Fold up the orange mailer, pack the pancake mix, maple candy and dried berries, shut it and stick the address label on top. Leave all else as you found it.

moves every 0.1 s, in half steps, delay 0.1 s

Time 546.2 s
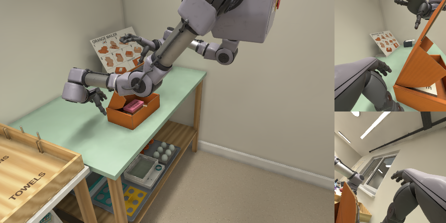C533 R452599534428546448457412481096t515471614i528621615m505622615r482621612l458613595e569600534 L424649497538590521520514403090t515506624i525401625m505401625r485401622l461403606e478582438

R460498425r500503498l499503497 L535554542
R463498424t500499499l499503497 L537544522
R467500425l499503497 L523522507
R503514433l499503497 L510508498
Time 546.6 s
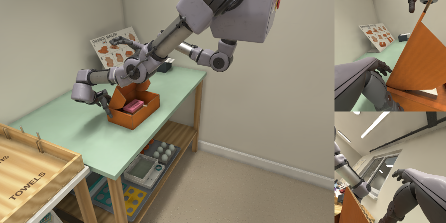C533 R444598519428546447457412481096t515470612i528624613m505624613r482624610l457615594e560601517 L430657503538591517518510402090t515506624i525401625m505401625r485401622l461403606e478579444

R549534439l499503497 L508504499
R573540450l499503497 L508504499
R568532456500498500500
R560532457t501500499
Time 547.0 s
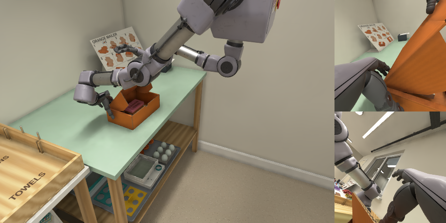C533 R456605507428546448457412481096t514470612i528624613m505624613r482624610l457617591e571602504 L431658503538591517518510402090t515506624i525401625m505401625r485401622l461403606e480581443

R557540457 L499500499
R558550455t502500499
R554556457
R543566461
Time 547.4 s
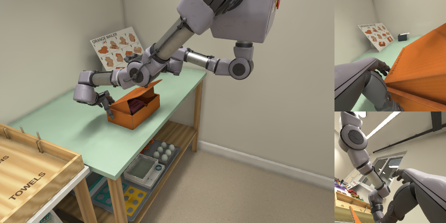C533 R467615498429546447457412480096t515471612i528624613m505624613r482624610l457618591e582601497 L431658503538591517518511402090t515506624i525401625m505401625r485401622l461403606e480581443

R529572467t501498499
R520578478
R513580488t501498498
R508576497t501498499
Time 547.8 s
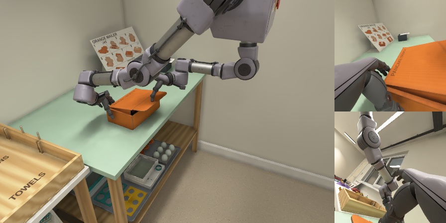C533 R472630493429546447458412481096t515470612i528624613m505624613r482624610l457618591e585601497 L431658503538591517518510402090t515506624i525401625m505401625r485401622l461403606e480581443

R503570500
R500554500
R500546500
R501542499t499497498
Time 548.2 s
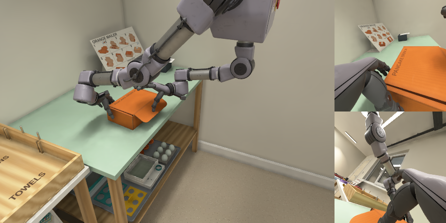C533 R473642493429546447457412481096t517471612i528624613m505624613r482624610l457618591e581602502 L431658503538591517518511402090t515506624i525401625m505401625r485401622l461403606e480581443

R500542500
R497540500
R497536500t497498498
R496514502
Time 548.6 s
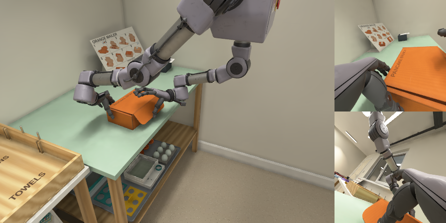C533 R473650493429546447457412481096t517468610i528624613m505624613r482624610l457618591e578603506 L431658503538591517518511402090t515506624i525400625m505401625r485401622l461403606e480581443

R493486505t496500499
R488466508t496500500 Li500502501
R479458511
R471450515t495502500 Li500504501
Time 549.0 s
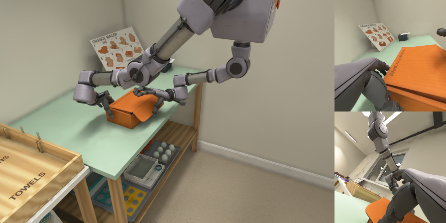C533 R471646494429546447456412481096t517466609i528624613m505624613r482624610l457618591e579603505 L430658503538591517518510402091t515506624i526397625m505401625r485401622l461403606e480581443

R466448518t494503501 Li499506501
R460448521t494504502
R458454524t495503502 Li499506501
R459464522t496503502
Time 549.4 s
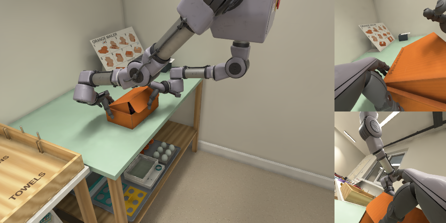C533 R464637498429547447456412481096t514468610i528624613m505624613r482624610l457618591e576603505 L430658503538591517519510402090t515506624i525400625m505401625r485401622l461403606e480581443

R460474521t497503502
R466484518t497503501
R475488513
R507484495t498503501
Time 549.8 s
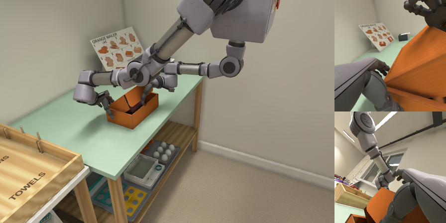C533 R458633502429546447457412481096t514469611i528624613m505624613r482624610l457618591e571603508 L430658503538591517518511402090t515506624i525401625m505401625r485401622l461403606e480581443

R540476476
R557464465t499502501
R557452465 Li500503501
R551438476t501500500
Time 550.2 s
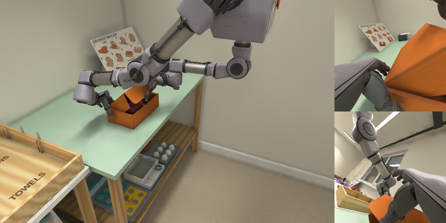C533 R467626496429546447457412481096t512472612i528624613m505624613r482624610l457618591e581602498 L431658503538591517518511402089t515506624i525403626m505401625r485401622l461403606e480581443

R543430487t502499499 Li500502501
R524424503t502498499 Li500501500
R504424514t502498499
R479444524
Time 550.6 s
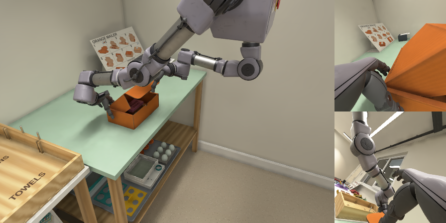C533 R473611496429546447457412481096t514471612i528624613m505624613r482624610l457618591e587600492 L431658503538591517518511402088t515506624i525403626m505401625r485401622l461403606e480581443

R461468529 Li500499500
R462484525
R474490517 Li500498500
R488496508
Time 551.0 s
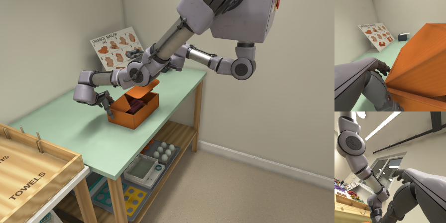C533 R466606501429546447457412481096t515470612i528624613m505624613r482624610l457618591e581602497 L431658503538591517518511402089t515506624i525402626m505401625r485401622l461403606e480581443

hold
hold
R500500500
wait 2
R501520501500494500500 L503500497500496500500
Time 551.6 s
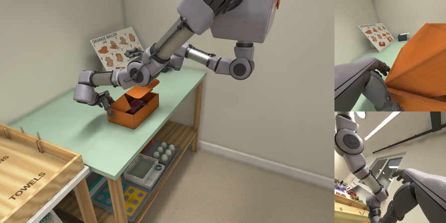C533 R466606501429546447457412481096t515470612i528624613m505624613r482624610l457618591e580602497 L431658503538591517518511402089t515506624i525401626m505401625r485401622l461403606e480581443

R503538503500490500500 L507500495500494500500
R503540503 L508502497500494500500
R504532496 L504500498500496500500
R508538485
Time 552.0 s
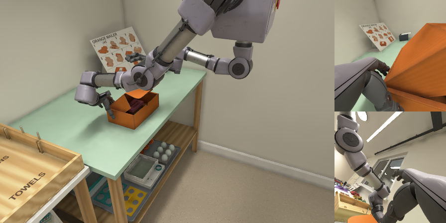C533 R466612501431546444458412479096t515470612i528624613m505624613r482624610l457618591e580602502 L432658502537591518521511403090t515506624i525401626m505401625r485401622l461403606e484585441

R514548481 L504500498500498500500
R514556481t500499500 L503500500i500500499
R513556485
R509556490
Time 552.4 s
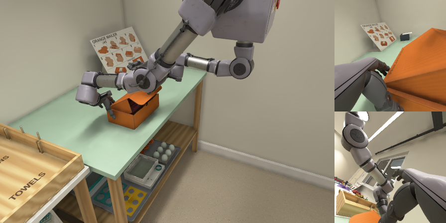C533 R468622498431546444458412479096t515470612i528624613m505624613r482624610l457618591e582602501 L432658502537591519523510403090t515506624i525400625m505401625r485401622l461403606e485586441

R508558494 Li500501500
R504560498
R499560501 Li500501501
R490536505
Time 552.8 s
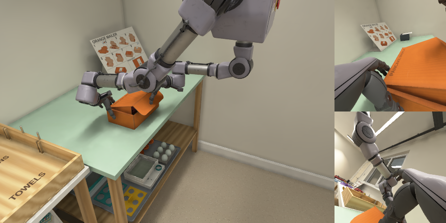C533 R470635497431546444458412479096t515469612i528624613m505624613r482624610l457618591e579603505 L432658502537591519523510403090t515506624i525400625m505401625r485401622l461403606e485586441

R485512508t499500499
R484492509
R485482508 Li500502500
R485472508
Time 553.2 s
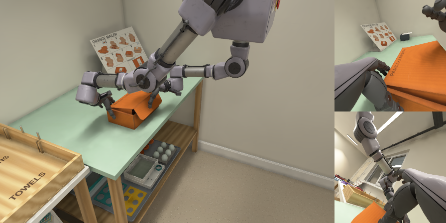C533 R467637498431546444458412479096t516469611i528624613m505624613r482624610l457618591e577603507 L432658502537591519523511403090t515506624i525400625m505401625r485401622l461403606e485586441

R482464508
R481458510t497500500
R479458511
R478468510t496500500
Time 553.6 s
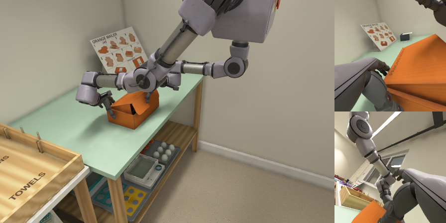C533 R464629500431546444457412479096t517469611i528624613m505624613r482624610l457618591e576603506 L432658502537591519523511403090t515506624i525401625m505401625r485401622l461403606e485585441

R479480508 Li500502501
R486496507
R492508503t495501500
R500522500t495502500
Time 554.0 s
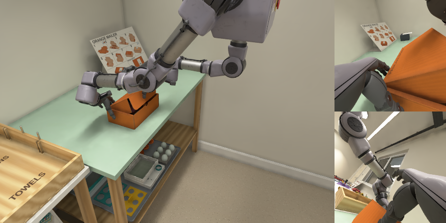C533 R460626501431546444457412479096t517469611i528624613m505624613r482624610l457618591e573603507 L432658502537591519523511403090t515506624i525400625m505401625r485401622l461403606e485585441

R508530497
R512534495
R511528494 Li500503501
R519506490
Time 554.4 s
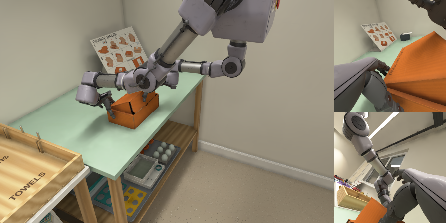C533 R462632501431546444458412479096t514471612i528624613m505624613r482624610l457618591e574603508 L432658502537591519523511403090t515506624i525400626m505401625r485401622l461403606e485586441

R528480487
R521450492t500499499
R501434501t502498499 Li500502500
R481446512t503498499
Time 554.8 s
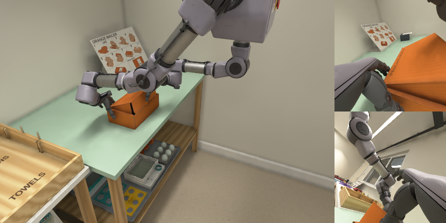C533 R466626499431546444458412479096t512471612i528624613m505624613r482624610l457618591e579603503 L432658502537591519523511403089t515506624i525402626m505401625r485401622l461403606e485586441

R470468519
R473486516 Li500500499
R482492511
R492496506 Li500498500
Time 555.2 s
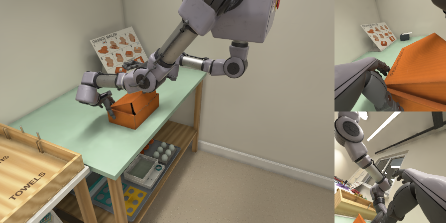C533 R461619502431546444458412479096t515470612i528624613m505624613r482624610l457618591e574603506 L432658502537591519523511403088t515506624i525403626m505401625r485401622l461403606e485586441

Li500498500
hold
R499500499
hold
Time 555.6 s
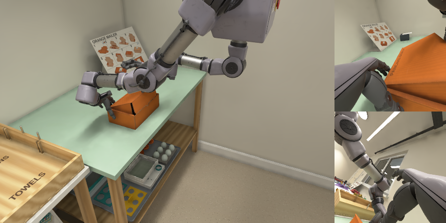C533 R460619503431546444458412479096t515470612i528624613m505624613r482624610l457618591e574603506 L432658502537591519522511403089t515506624i525401625m505401625r485401622l461403606e485586441

hold
R497526497500498500500
R494550498500496500500
R494558498500496500500
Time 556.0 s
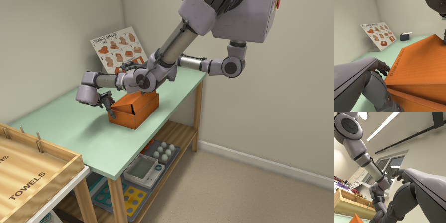C533 R459624502432546443458412478096t515470612i528624613m505624613r482624610l457618591e572603508 L432658502537591519522511403089t515506624i525401625m505401625r485401622l461403606e485586441

R497554500
R500544500
R501532501 L496494496
R500522500 L476460479500498500500
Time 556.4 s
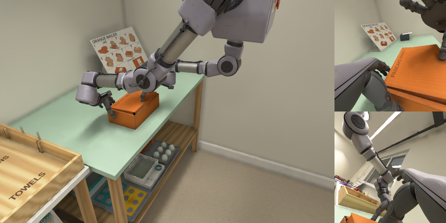C533 R459633502432546442459412478096t515470612i528624613m505624613r482624610l457618591e569603511 L432658502537591519522511403089t515506624i525401625m505401625r485401622l461403606e485586441

R500514500 L456424456
Rt500498499 L462406431500498503500
R501498499 L483410413503498505500
R505476497 L525432405505500515500
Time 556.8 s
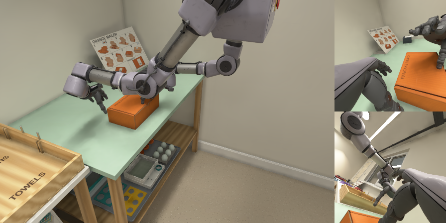C533 R459635502432546442459412478096t515469611i528624613m505624613r482624610l457618591e569603512 L425640489534592520524512404089t515506624i525401625m505401625r485401622l461403606e487590430

R507452498t499500501i500496502m500499501r500499501l500498501 L561454404510500525500
R512442526501508501500t500504505i499493505m500496504r500496503l501495504 L589470405512500532500
R518446564501518501500t500509507i499490507m500492506r501492506l502493506 L600474405514500536500
R506474593501530501500t500511506i499489507m500490507r501490507l502493506 L603478407515500537500
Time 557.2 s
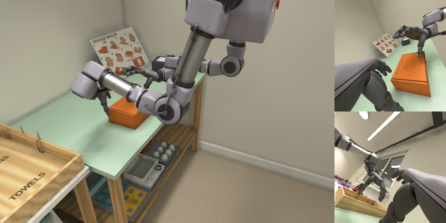C533 R461624508429546447458412480096t515473615i527618617m505621617r482620613l458611597e576603511 L439632469512596527521524405089t515506624i525401625m505401625r485401622l461403606e510601404

R484508606504538501500t500510505i499489507m500489507r501489507l502493505 L604480410515500537500
R473532612506544500500i499489505m500489506r501489506l502493505 L573484436512502526500
R474540616505546497500i499489504m500489504r501489504l502492505 L532492473
R483542621508546494500t500502501i499489502m500489502r501489502l502492505
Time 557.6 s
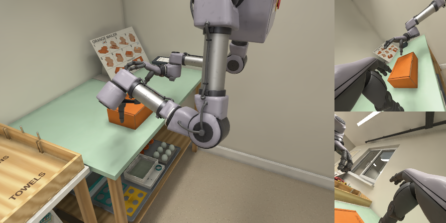C533 R457629532418548470452413490096t515483621i526604625m505607625r484607621l460602603e578603522 L453629457494594534515534407090t515506624i525401625m505401625r485401622l461403606e528596380

R493542619509544490500t500503502i499492501m500489501r501491501l502492504 L500500503500500500500
R504546616509544487500t500505502i499492500m500489500r501491500l502493503
R508544611509542487500t500507503i499492500m500489500r501490500l502493503 L501502499
R505532582508530491500t500509502i499490500m500489500r501489500l502492502
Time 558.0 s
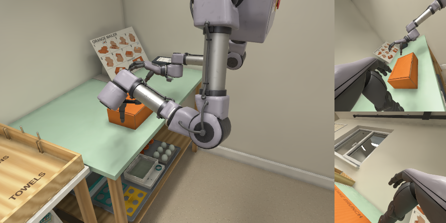C533 R457637557417556498444417501090t515487623i525592626m505593625r485594621l462592608e580601531 L454629457494594534515534407090t515506624i525401625m505401625r485401622l461403606e528596380

R501514535504514496500t500510502i499489500m500489500r501489500l502492502
Rt500510501i499489500m500489500r501489500l502491501
Rt500510500i499489500m500489500r501489500l502491500
R501500501t500511500i499490500m500489500r501489500l502490500
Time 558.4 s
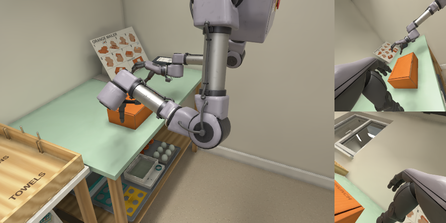C533 R457639561418557504443418503064t516500625i523578626m505579625r486580621l465580610e579601532 L453629457494594534515534407090t515506624i525401625m505401625r485401622l461403606e528596380

Rt499510500i500495500m500495500r500495500l502492500 B502499496
Rt499510500i500497500m500496500r500496500l501497500 B507497486
Rt500510500r500498500l500498500 B514495473
Rt500510500 B520492460
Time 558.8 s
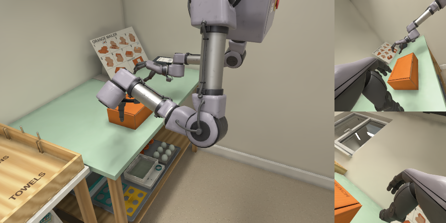C533 R459639567419558507443418505045t515513625i523573626m505572625r487573621l466574610e580601533 L452629463496594534511534407090t515506624i525401625m505401625r485401622l461403606e523596383

Rt500501500i500498500 B526489448
Rt500508499i500495499m500498499 B532486438
Rt500503500i500500499m500501500 B535485431
Rt500504500i500500499m500499500 B537484426
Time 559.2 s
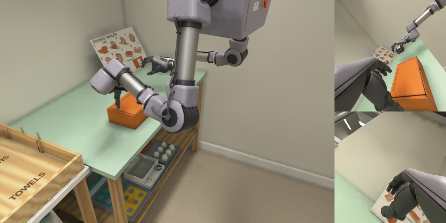C533 R471639594421557521444418515035t515520624i522569625m505571625r487572621l467573610e584601540 L445629493501594534495534406090t515506624i525401625m505401625r485401622l461403606e502597402

Rt500501500i500503500m500501500 B539483423
Ri500501501 B540482420
Rm500501500 B539483423
B537483426
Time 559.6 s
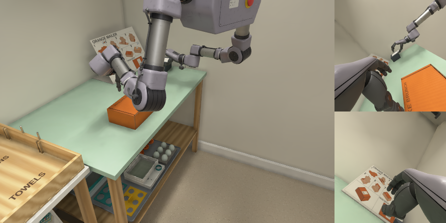C533 R493639626428558538449418527036t515521624i523572625m505572625r487572621l467573610e591601547 L445629533509594533474534410090t515506624i525401625m505401625r485401622l461403606e480597431

L501500499 B534485432
B530487439
B525490450
B519492461
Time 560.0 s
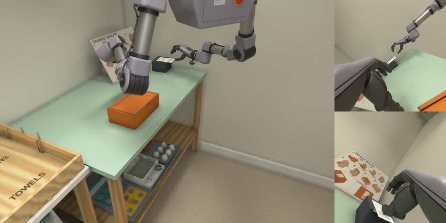C533 R515639647436557551455418536036t515521624i523572626m505572625r487572621l467573610e598601551 L451629564515594531458534416090t515506624i525401625m505401625r485401622l461403606e467597457

B513495474
B507497487
hold
hold
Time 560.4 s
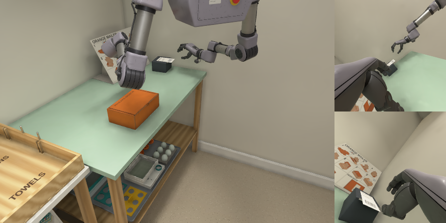C533 R522639652438557554457418538036t515521624i523572626m505572625r487572621l467573610e600601553 L454629572516594530454534418090t515506624i525401625m505401625r485401622l461403606e465597465

hold
hold
hold
hold
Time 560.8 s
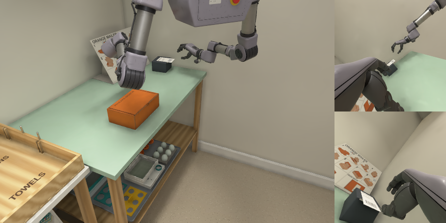C533 R522639651438557554457418538036t515521624i523572626m505572625r487572621l467573610e600601552 L454629572516594530454534418090t515506624i525401625m505401625r485401622l461403606e465596465

R493524499
R489548498
R489546498500498500500
R493528499
